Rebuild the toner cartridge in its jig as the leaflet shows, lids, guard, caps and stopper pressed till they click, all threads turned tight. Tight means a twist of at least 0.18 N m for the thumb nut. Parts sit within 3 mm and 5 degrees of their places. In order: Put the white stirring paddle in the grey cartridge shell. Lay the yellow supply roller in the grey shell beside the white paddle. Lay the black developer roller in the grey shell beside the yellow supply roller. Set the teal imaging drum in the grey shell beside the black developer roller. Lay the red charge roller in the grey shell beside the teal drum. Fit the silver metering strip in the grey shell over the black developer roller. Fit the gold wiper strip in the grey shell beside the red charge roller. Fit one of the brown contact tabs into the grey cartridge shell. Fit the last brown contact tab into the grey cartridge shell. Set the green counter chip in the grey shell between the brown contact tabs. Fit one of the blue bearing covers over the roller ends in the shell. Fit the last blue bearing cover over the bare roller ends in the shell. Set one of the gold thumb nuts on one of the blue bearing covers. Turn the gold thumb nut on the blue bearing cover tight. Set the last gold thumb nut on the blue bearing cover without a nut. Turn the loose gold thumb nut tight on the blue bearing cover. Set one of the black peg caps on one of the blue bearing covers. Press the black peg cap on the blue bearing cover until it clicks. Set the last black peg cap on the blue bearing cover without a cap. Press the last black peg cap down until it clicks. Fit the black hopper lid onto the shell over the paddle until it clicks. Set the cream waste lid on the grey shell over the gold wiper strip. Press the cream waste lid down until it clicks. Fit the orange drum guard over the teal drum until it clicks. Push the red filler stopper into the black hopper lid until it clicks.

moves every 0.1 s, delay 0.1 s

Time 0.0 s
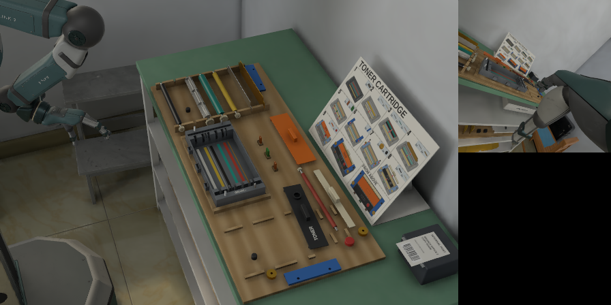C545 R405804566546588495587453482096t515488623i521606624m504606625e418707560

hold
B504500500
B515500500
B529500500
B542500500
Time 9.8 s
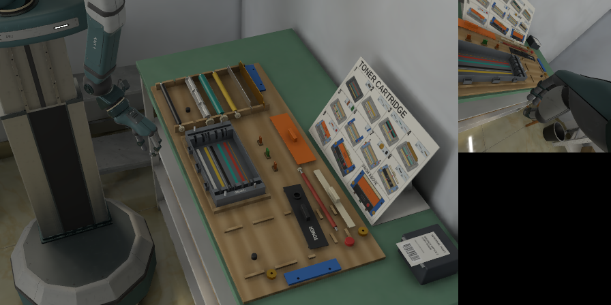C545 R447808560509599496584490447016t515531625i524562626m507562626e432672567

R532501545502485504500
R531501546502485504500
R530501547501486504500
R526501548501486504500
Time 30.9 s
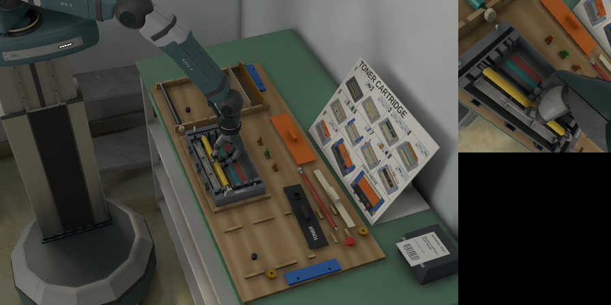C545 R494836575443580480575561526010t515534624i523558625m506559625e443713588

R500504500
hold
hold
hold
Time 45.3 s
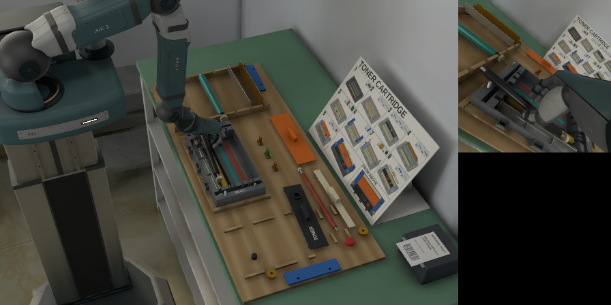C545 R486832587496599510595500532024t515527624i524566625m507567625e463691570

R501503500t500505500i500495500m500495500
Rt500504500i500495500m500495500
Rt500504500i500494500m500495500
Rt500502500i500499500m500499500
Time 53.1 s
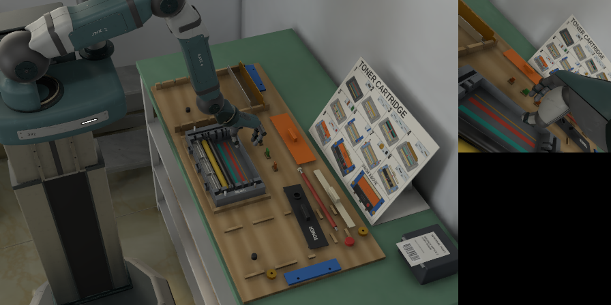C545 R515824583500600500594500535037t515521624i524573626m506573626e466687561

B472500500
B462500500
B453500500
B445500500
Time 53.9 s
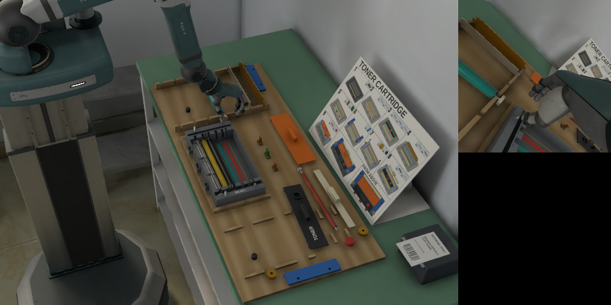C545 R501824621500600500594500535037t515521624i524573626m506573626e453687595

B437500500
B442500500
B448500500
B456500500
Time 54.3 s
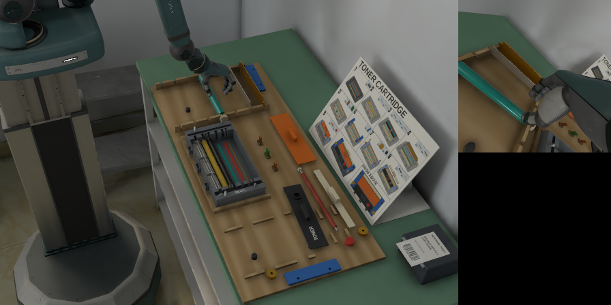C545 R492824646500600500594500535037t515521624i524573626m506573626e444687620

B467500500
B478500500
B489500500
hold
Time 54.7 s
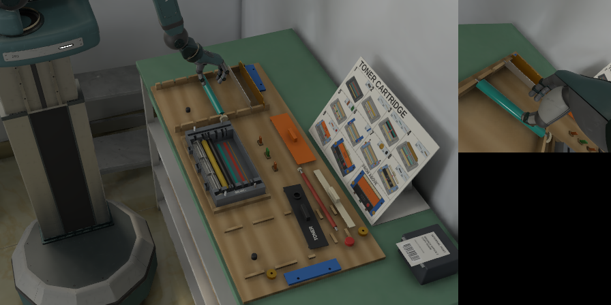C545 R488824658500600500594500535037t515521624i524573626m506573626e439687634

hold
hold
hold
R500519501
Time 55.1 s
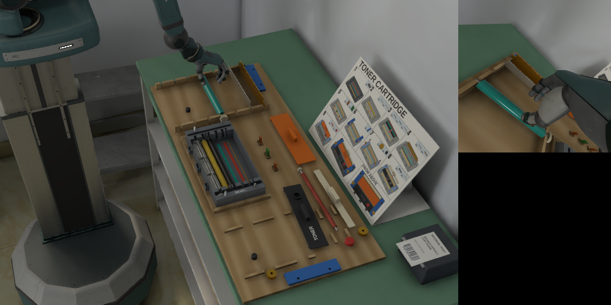C545 R488824658500600500594500535037t515521624i524573626m506573626e438687635

R501536501
R501535501
R500524501t500506500i500492500m500493500
R499516500t500512500i500487500m500487500
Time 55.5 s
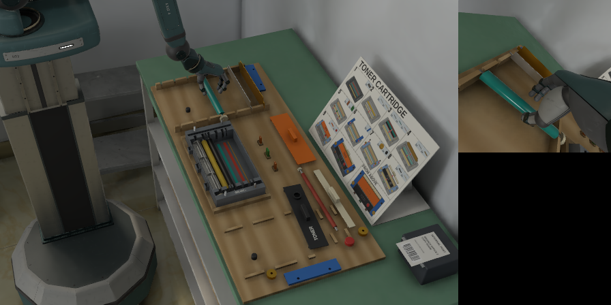C545 R488836658500600500594500535036t515521624i524573626m506573626e440697636

R499510499t500507500i500493500m500494500
R500505499t501508498i499495498m500496498
Rt501516495i498492497m500494497
Rt502525491i498488495m499489495
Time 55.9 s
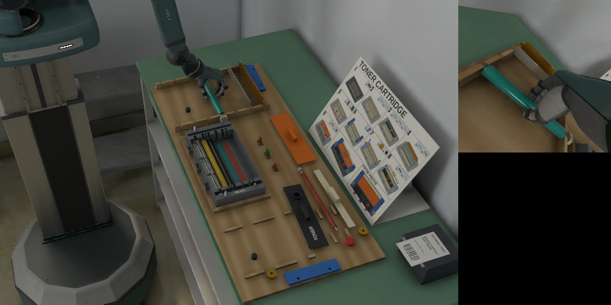C545 R488840658500600500594500535020t515529624i524564625m506564625e441702636

Rt502525491i498487496
hold
Rm500490496
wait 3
R500495500
R500488500
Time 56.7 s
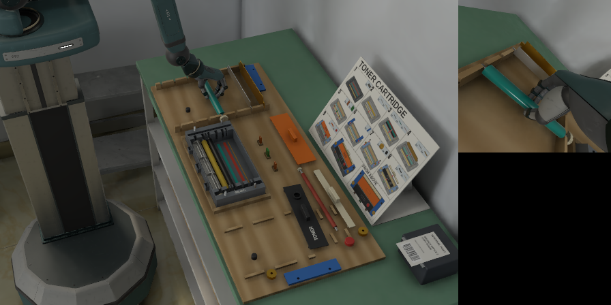C545 R488840658500600500594500535017t515530624i524563625m506563624e441702636

R497480499500500501500
R492475498499500504500
R481473495497500509500
R473475493495499513500
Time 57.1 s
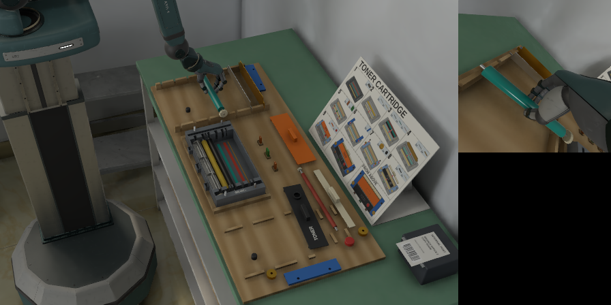C545 R486832657498600499594502535017t515531624i524563625m506563625e440694636

R474481493495499512500
R480487494496500509500
R489494497498500506500
hold
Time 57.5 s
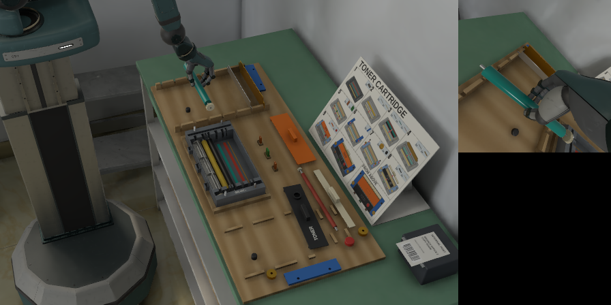C545 R477825655484598494592518535017t515531624i524563625m506563625e437682635

hold
R500499500
hold
B505500500
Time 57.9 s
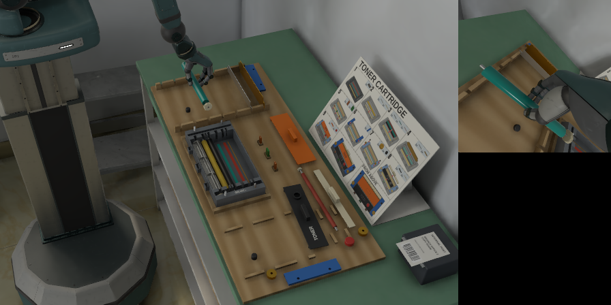C545 R475824654480598492591521535017t515531624i524563625m506563625e437682635

B515500500
B526500500
B536500500
R500500498 B545500500
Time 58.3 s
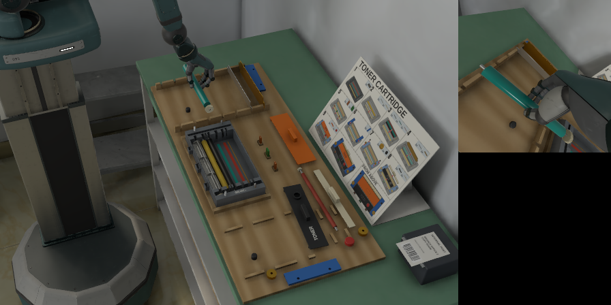C545 R477823649480598492591521535017t515531624i524563625m506563625e439681630

B553500500
B559500500
B564500500
B567500500
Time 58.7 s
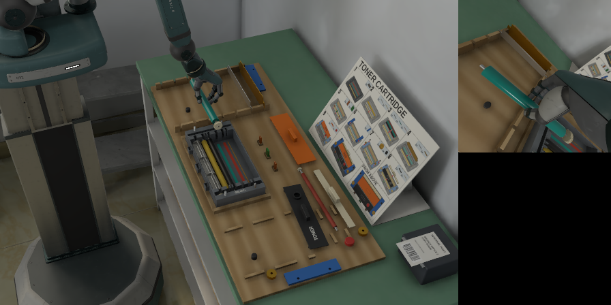C545 R484823628480598492591521535017t515531624i524563625m506563625e446682609

B568500500
B567500500
B565500500
B561500500
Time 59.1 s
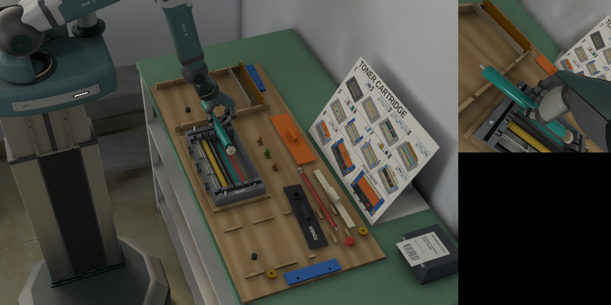C545 R493824604480598492591521535017t515531624i524563625m506563625e456682582

B555500500
B548500500
B539500500
B529500500
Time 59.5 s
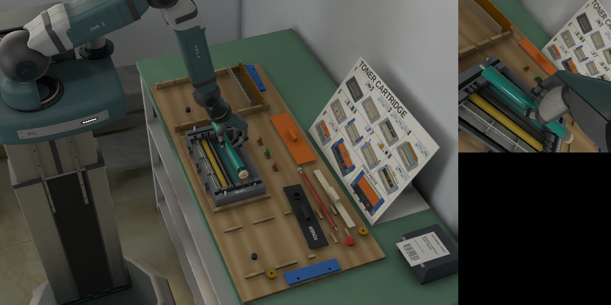C545 R502824580480598493591521535017t515531624i524563625m506563625e465682560

B519500500
B509500500
hold
hold
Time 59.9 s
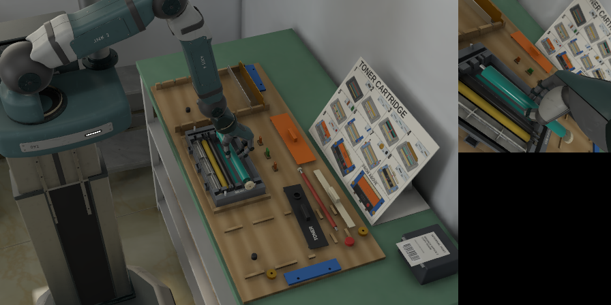C545 R506824570480598493591521535017t515531624i524563625m506563625e468682551

hold
hold
R498506509499501507500
R496512519497501513500
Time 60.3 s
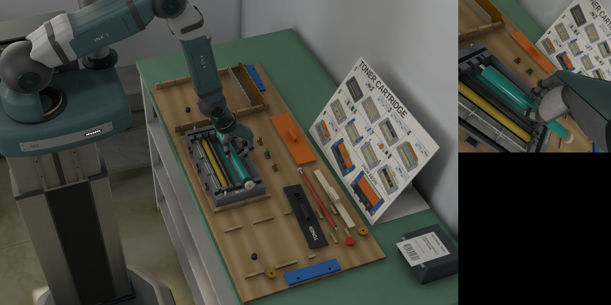C545 R506824570480598493591521535017t515531624i524563625m506563625e468682551

R495513521496501514500
R496511517496501512500
R497506509498501507500
hold
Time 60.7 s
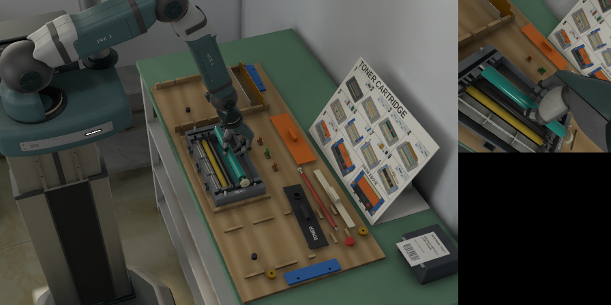C545 R504829577462592488586540532017t515531624i524563625m506563625e468688556

R499499501
hold
hold
R500501500501500498500
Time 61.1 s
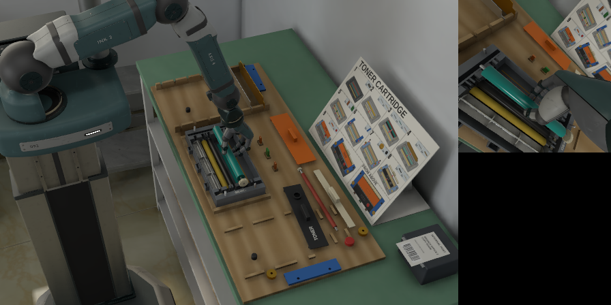C545 R503829578460591488585542531017t515531624i524563625m506563625e468689557

R500503500502500497500
R500505500
R500505500501500499500
R500505500
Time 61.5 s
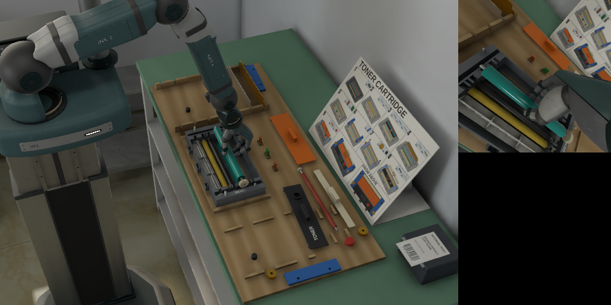C545 R503830578463592489587539532017t515531624i524563625m506563625e468690557

R499505500
R499504500500500500500
R500504500
R500505500
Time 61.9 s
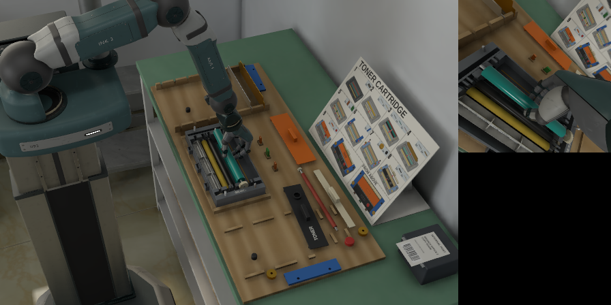C545 R503832579463592489587538532017t515531624i524563625m506563625e468691557

R500504500
R500502500
hold
hold
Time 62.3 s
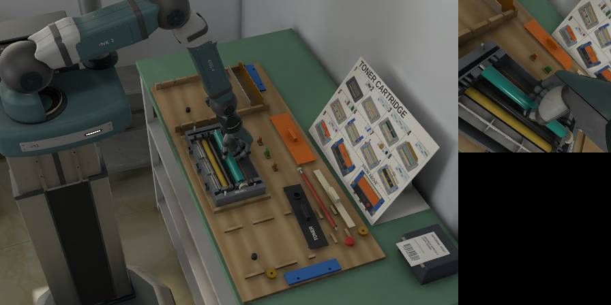C545 R503834579463592489587538532017t515531624i524563625m506563625e469693557

hold
Rt501513496i499494498m499495498
Rt501500500i500499500m500499500
Rt500498500i500502500m500502500
Rt500496500i500504500m500504500
Rt500497500i500504500m500504500
Ri500503500
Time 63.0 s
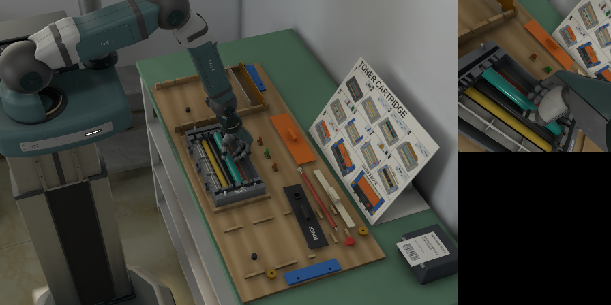C545 R503834579463592489587538532024t515527624i524566625m506567625e469693557

Rt500498500i500502500
Rm500501500
hold
hold
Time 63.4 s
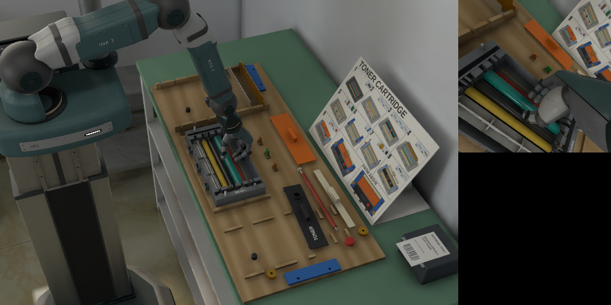C545 R503834579463592489587538532028t515525624i524569625m506569625e469693557

hold
hold
R500494500
R500486500
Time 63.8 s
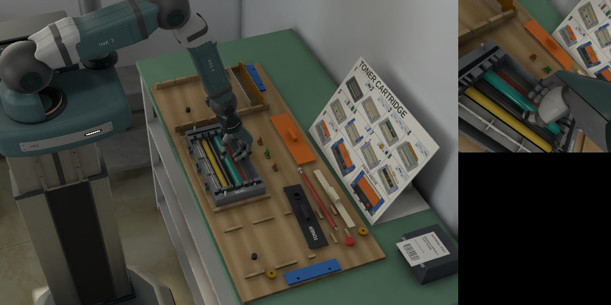C545 R503834579463592489587538532029t515525624i524569625m506569625e469693557

R499475500
R499470499
R500479500
hold
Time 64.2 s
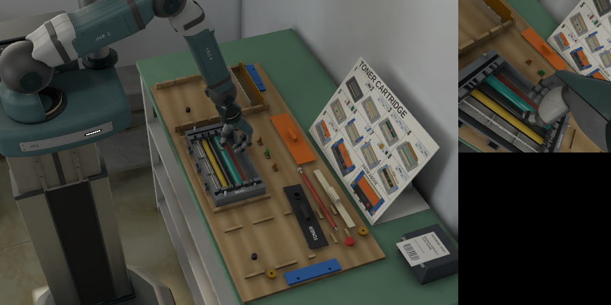C545 R503824578464593490587538532029t515525624i524569625m506569625e467685556

R500499500
hold
hold
Rt500496501i499506501m500496498
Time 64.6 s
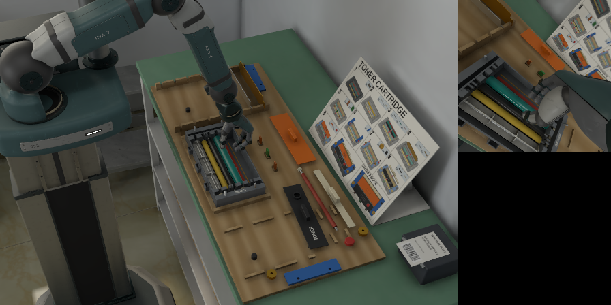C545 R503823578463592489587538532029t515525624i524569625m506569625e466683556

Rt500485502i497518502m499484486
Rt500472501i495528500m499477470
R500500500t501469498i494527497m500481460
Rt501477497i494519496m501493469
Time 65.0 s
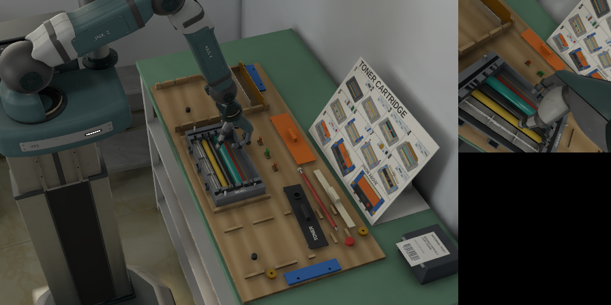C545 R503823578463592489587538532051t515504626i520592627m505548602e466683556

Rm501500482
Rt500496499i498503499m500499492
Rm500499496
Rm500499498
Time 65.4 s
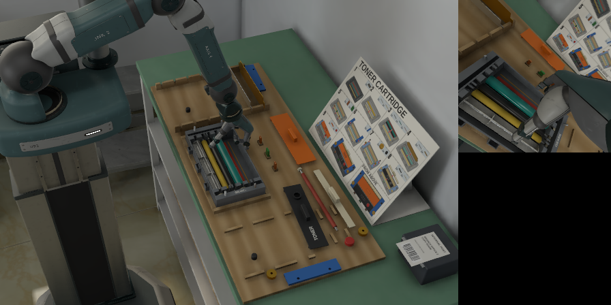C545 R503823578463592489587538532072t515488623i515606624m506545577e466683556

hold
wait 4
R504501488500501499500t500503501i500494502
R509502474500501497500t500512501i500482498
R513503462499501496500
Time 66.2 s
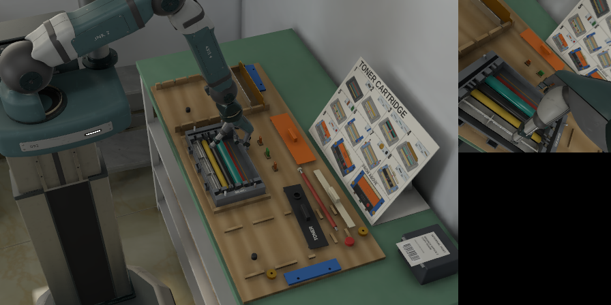C545 R504823577464593489587538531070t515488623i515604624m506544575e467683555

R515504454499502495500t500511500i500488492
R515505450498502495500t500509495i501488484
R516504449498502495500t500511489i501489487
R517504449498502495500t500512484i501491492
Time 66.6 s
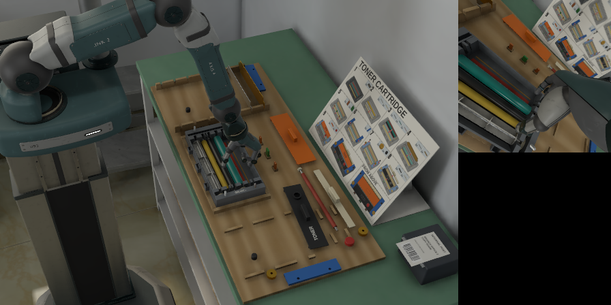C545 R510825559469595489590532528044t516504624i516582616m506544575e471684544

R517504449497502495500t500510487i501491498
R517504449497501495500t501512492i501494499
R517505448496501495500t501510497i501495500
R516505448496501495500t501509499
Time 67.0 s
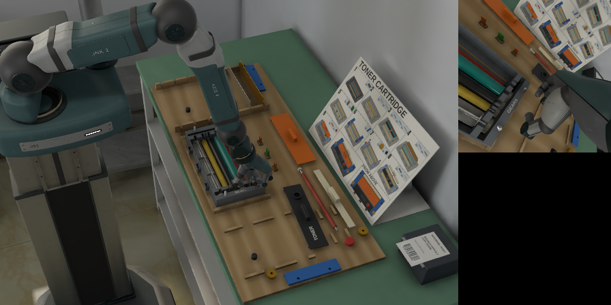C545 R517827540475596487593528525025t516517608i517571608m506544575e474686531

R516504449496501495500t500500499i500497499m500500499
R516504449496501495500t500498500i500497500
R517505449495501495500t500501500
R516505449495500496500
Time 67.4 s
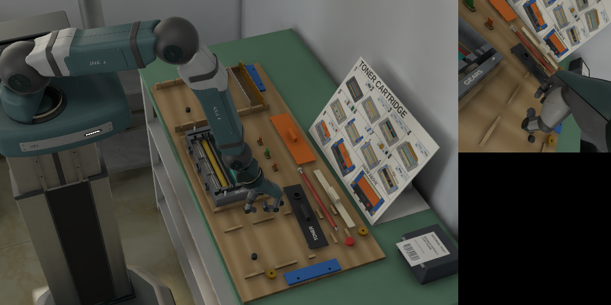C545 R524829518482597481595522522016t517524606i517567607m506544574e475690518

R516504449494500496500t501504500m500500501
R516504449494500496500t501503499i501496499m500499500
R516505450494500496500t501507497i502492496m500500497
R516505450494499496500t500501499i500499499m500501500
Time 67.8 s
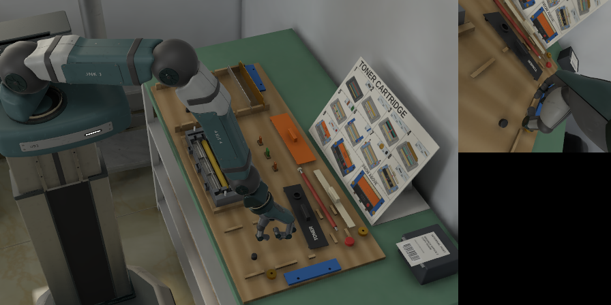C545 R532831497487596474596518520012t517527606i518565608m506544574e475695506

R516504450493499497500t500500501i499504501m500500501
R516505450493499497500t500498502m500500502
R516505451493499497500
R515504453493499497500
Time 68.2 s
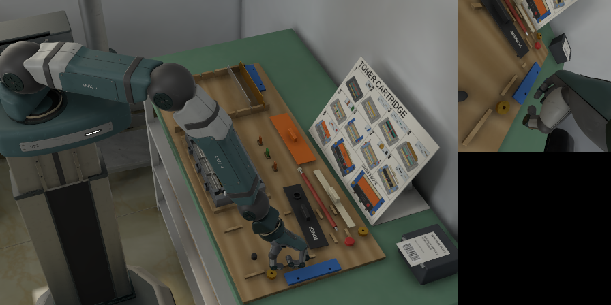C545 R540833475492594466597516519009t518530606i518564607m506543574e473703496

R514504457494499498500
R511503467495499498500
R507502477496499498500
R503501488
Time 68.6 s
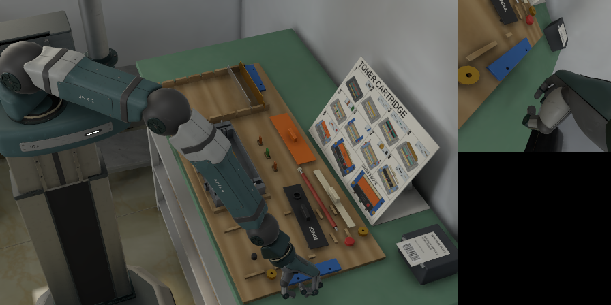C545 R547835455495590457597514520010t518529607i518565607m506544574e471713489

R501500497499499500500
R500499500
hold
hold
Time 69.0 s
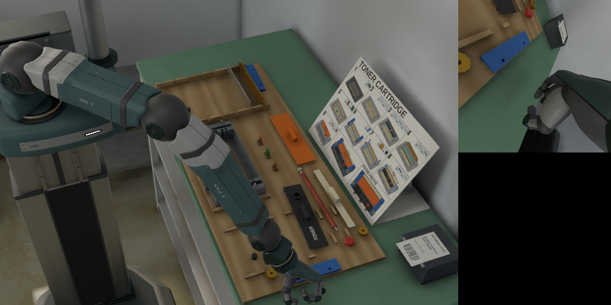C545 R548835452496589455597514520010t518529607i518565607m506544574e471715489

B495500500
B490500500
B490500500
B495500503
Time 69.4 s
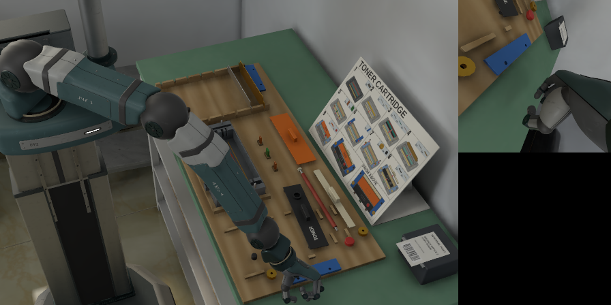C545 R547835453496589455597514520010t518529607i518565607m506544574e470715490

B499500512
B501500526
R501500501 B501500541
B500500554
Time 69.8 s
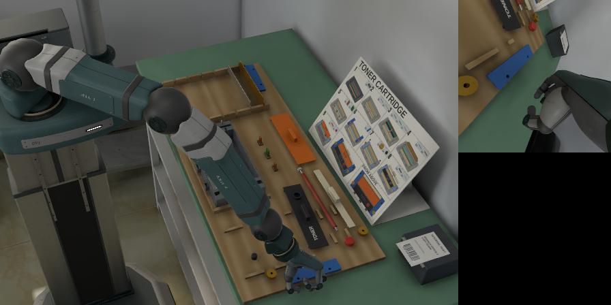C545 R550835460498589455596514524010t518529607i518565607m506544574e471715495

B500500563
R500500500 B500500569
B500500573
B500500574
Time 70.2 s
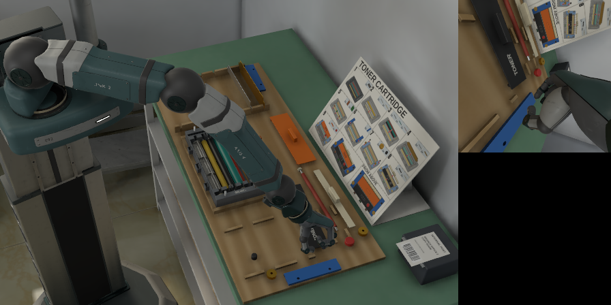C545 R563835496508589455589514543010t518529607i518565607m506544574e478715511

B500500570
B500500563
B500500554
B500500543
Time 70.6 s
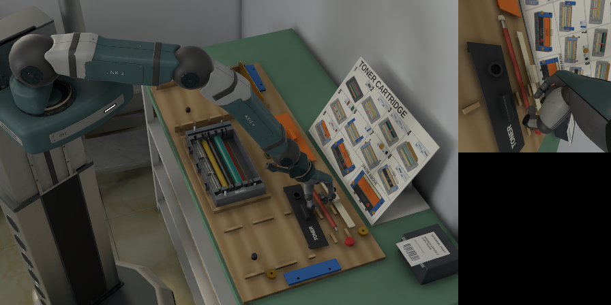C545 R568835533516589458578514560010t518529607i518565607m506544574e482715530

B500500529
R500500499 B500500514
R500500498
hold
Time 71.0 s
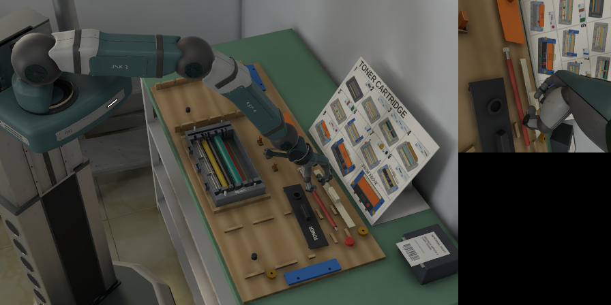C545 R568835546520589459574514566010t518529607i518565607m506544574e482715539

hold
hold
R500512499
R499524497500501500500
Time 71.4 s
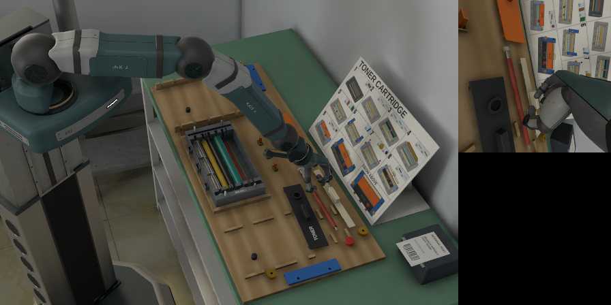C545 R568835546520589459574514566010t518529607i518565607m506544574e482715539

R499525498
R500517500t500505500i500495500
R499511500
R499508500i501495500
